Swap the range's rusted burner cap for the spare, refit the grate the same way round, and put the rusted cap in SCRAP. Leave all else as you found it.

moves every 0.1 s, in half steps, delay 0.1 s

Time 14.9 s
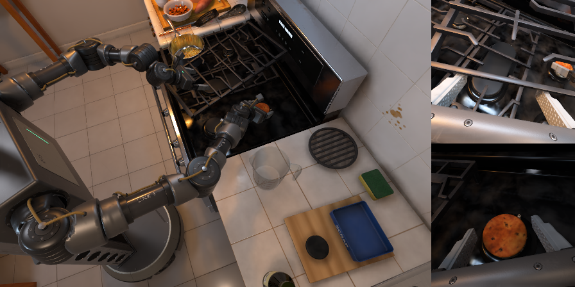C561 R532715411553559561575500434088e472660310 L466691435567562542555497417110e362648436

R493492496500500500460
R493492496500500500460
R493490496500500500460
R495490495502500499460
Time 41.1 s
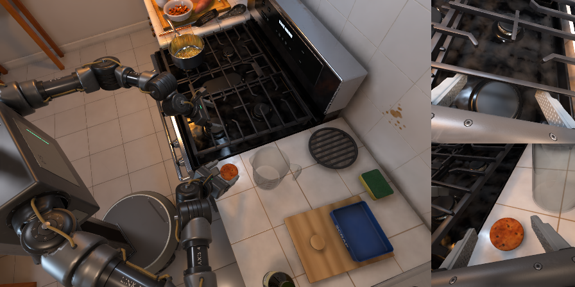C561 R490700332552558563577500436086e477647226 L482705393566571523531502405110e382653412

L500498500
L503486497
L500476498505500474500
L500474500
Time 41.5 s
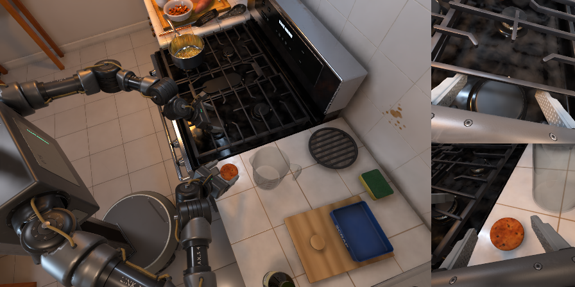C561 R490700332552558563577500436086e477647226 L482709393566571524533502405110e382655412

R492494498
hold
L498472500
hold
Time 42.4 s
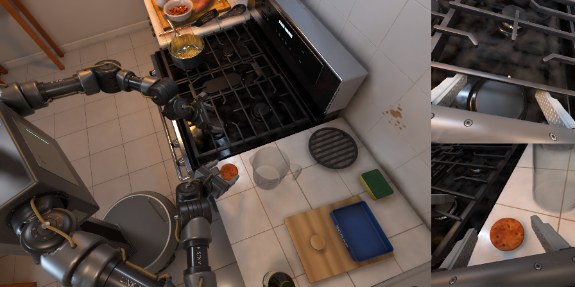C561 R491701333552558563577500436086e477648226 L483710394567571524533501406110e382656412

R505536512 L504490501503498474500
R500534506 L500498498
R498526501500500500460 L501498496504500476500
R495512497500500500460 L501496496506502477500
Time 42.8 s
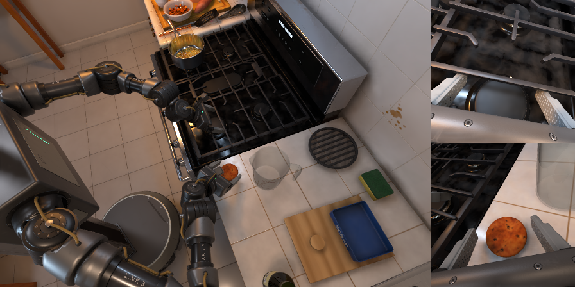C561 R493709335552558563577500437086e476653228 L484713394567570524535499406110e381658411

R494500499502500499460 L499494498
R492496498500500498460 L498488500
R493494496500500500490 L498488501506500477500
R493496496500500500490 L500490500505500481500
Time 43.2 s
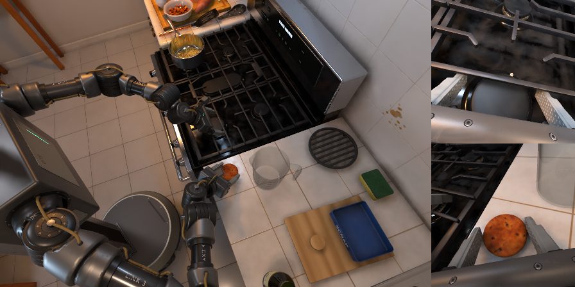C561 R493710335552558563577500436069e476654228 L483717394567570524533500406110e381659411

R495496497500500500490 L500494498503500486500
R497496497 L500502498501500496500
L498508500499500506500
L496510499498500508500
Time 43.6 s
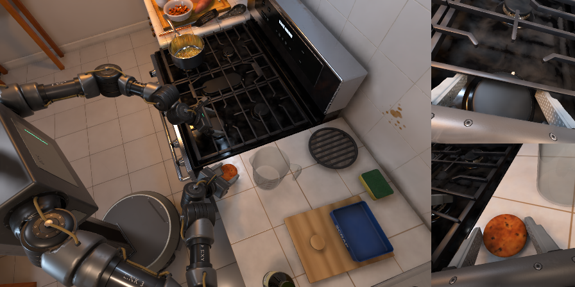C561 R492710335552558563577500437069e476654228 L483718394566572523533500406110e382659409

R500498500 L498512500499500506500
hold
L496510501
hold
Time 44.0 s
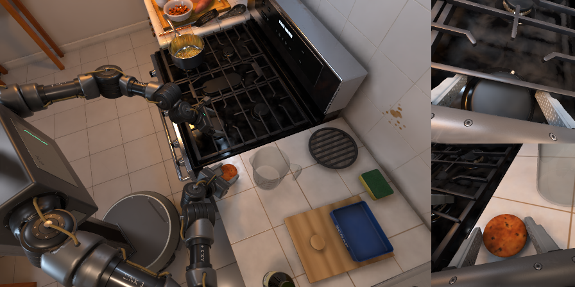C561 R492710335552558563577500436069e476654228 L483718394563574522533500406110e383658408

hold
hold
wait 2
R501500502
R503502503
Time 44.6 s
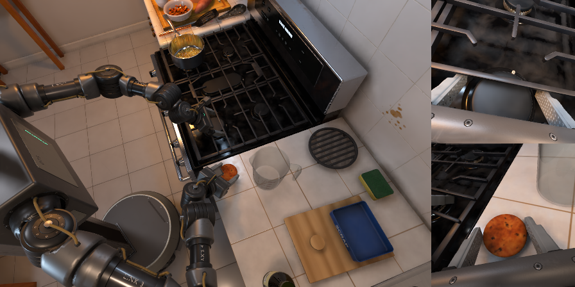C561 R492710335552558563577500436069e476654228 L483718394563574522533500406110e383658408

R503502503
hold
hold
R500484500 L494504499499498506500
R501466494 L492502500497498514500
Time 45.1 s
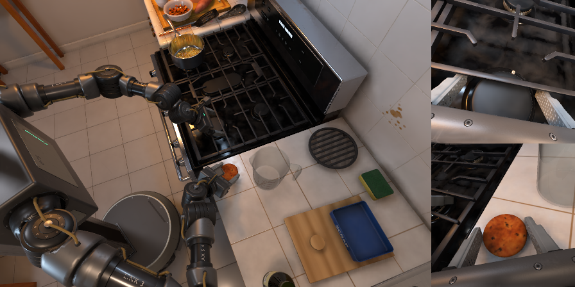C561 R493710335552558563577500436069e476654228 L483718394563574522533500406110e383658408

R512446468500506500500 L488498499492498523500
R526438439500512500500 L485490496491500529500
R541446411500516500500 L478474490491500527500
R552460400500520500500 L472460489494500517500
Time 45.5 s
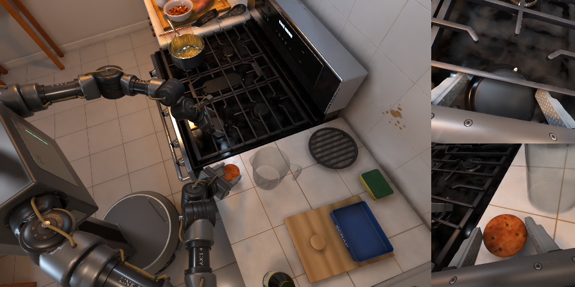C561 R496701328555558560574500433069e474645220 L481718394551584519533501406110e388652402

R564472397500524500500 L466444489
R568476402498526500500 L464430489501500496500
R575480408498526501500 L469412492506500483500
R584484412498528501500 L475404494511500472500
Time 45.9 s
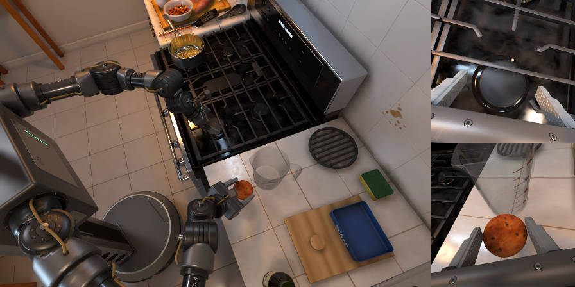C561 R509695308563559551563500422069e466638208 L475706391549585518533500406110e386648408

R595488421500532500500 L485408496513500464500
R604490432500534500500 L493418496514500462500
R611492446500536500500 L498430500511500464500e476504529
R615492461500536500500 L500446500510500469500
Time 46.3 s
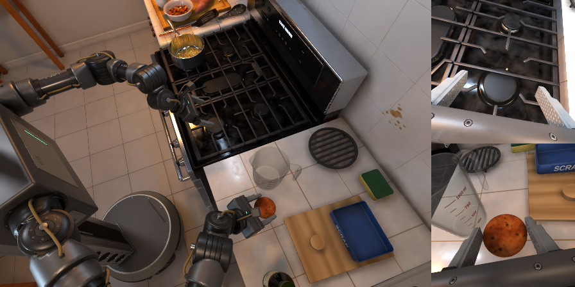C561 R528693293572560536545500411069e466637207 L472689390568570525533501406110e381646417

R619494473500534498500 L501464502507500479500
R618494481499532498500e543510558 L501478502505500487500
R617496485499530498500 L502488500502500492500
R621496488499530498500
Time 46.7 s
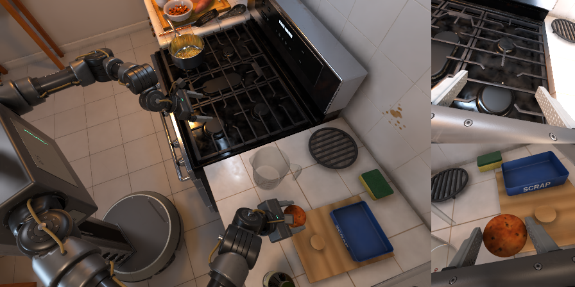C561 R551692288578559519524500403069e473639217 L472682390576559528534501406110e379647419

R617500487500526498500
R619500487500524498500
R616502482500520498500
R613504479499516498500
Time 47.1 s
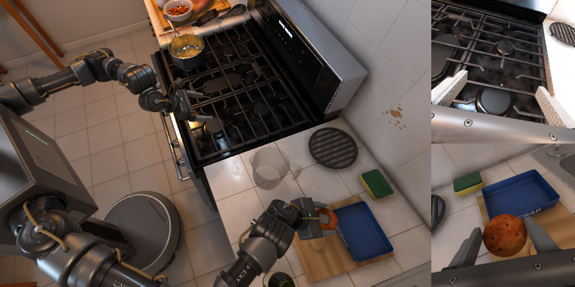C561 R574692285581559506507500400069e480642232 L472682390577558528534500406110e378647419

R602504474499510498500
R586504477499506498500
R561502480500504498500
R538502489
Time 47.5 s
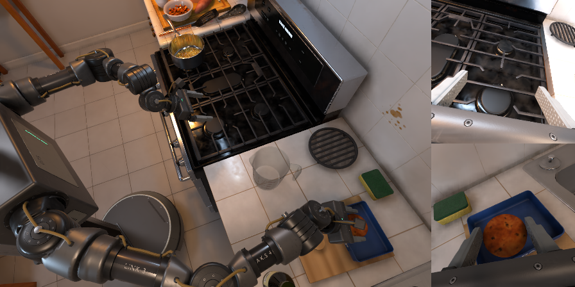C561 R594694280581559500500500400069e484644247 L473682390577558528534500406110e378647419

R517498496
R504498499499500498500
hold
hold
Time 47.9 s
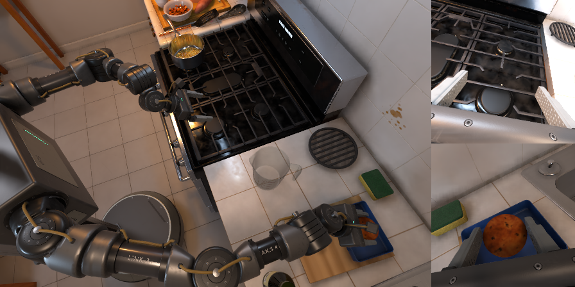C561 R597694278582558499499500400069e485644249 L473682390577558528534500406110e378647419

hold
R500514502
R497528503
R497544505
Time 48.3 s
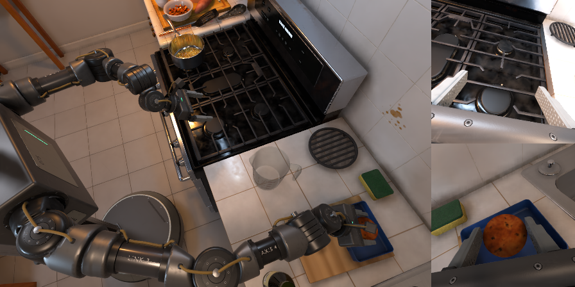C561 R597697279582558499499500400069e485645250 L472682390577558528534500406110e378647419

R497546503
R497544503
R498532501
R498518501
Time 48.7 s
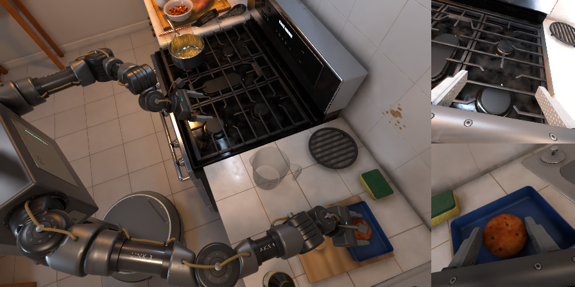C561 R596705279582558499499500400069e484650252 L473682390577558528534500406110e378647419

hold
R498498500
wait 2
R500498500500500500517
hold
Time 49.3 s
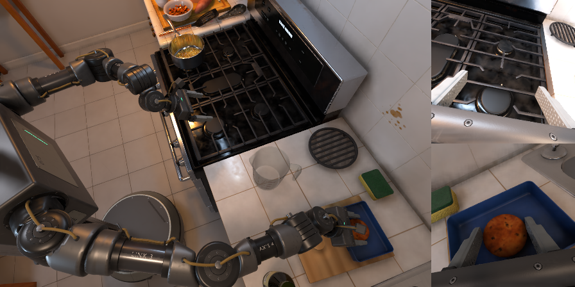C561 R596706279582558499499500400069e484650252 L472682390577558528534500406110e378647419

hold
hold
hold
hold
R500492500
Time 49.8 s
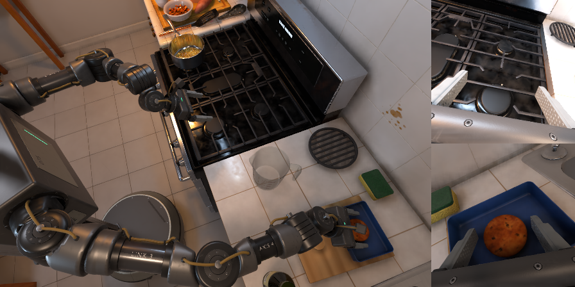C561 R596706279582558499499500400086e484650252 L472682390577558528534500406110e378647419

R500478500
R498454501
R494430500
R484412500
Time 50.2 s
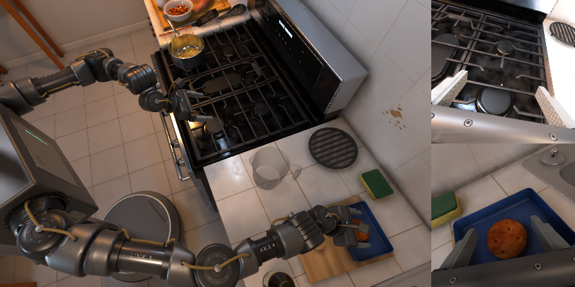C561 R596698279582558499499500400086e484646250 L473682390577558528534500406110e378647419

R469402500500498500500
R458406502
R451422500
R456442501
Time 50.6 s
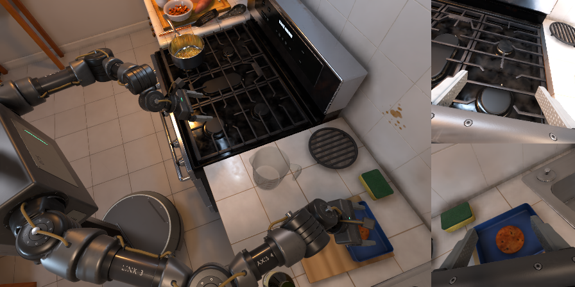C561 R589681279582557500500500400086e483639239 L472682390577558528534500406110e378647419

R467464502500500500500
R483480502
R492494500
hold
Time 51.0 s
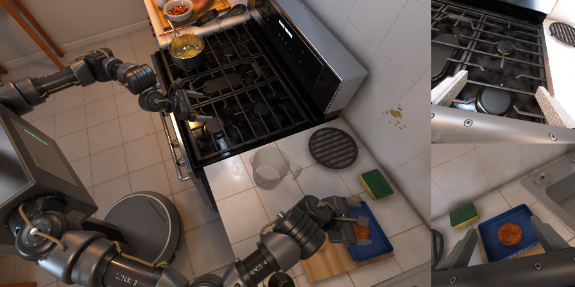C561 R584676279582557500500500400086e481637235 L472682390577558528534500406110e378647419

hold
hold
hold
hold
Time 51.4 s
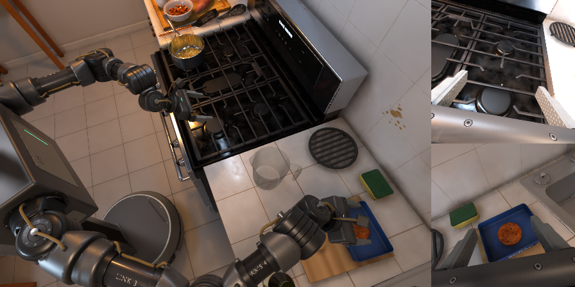C561 R584676279582557500500500400086e481637235 L472682390577558528534500406110e378647419

R500500502
hold
R500500502
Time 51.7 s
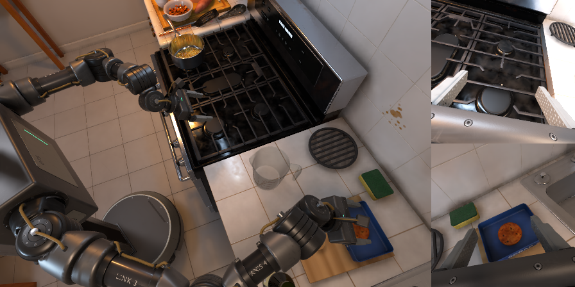C561 R584676280582557500500500400086e482637235 L472682390577558528534500406110e378647419

hold
R500500500
R500500500
done
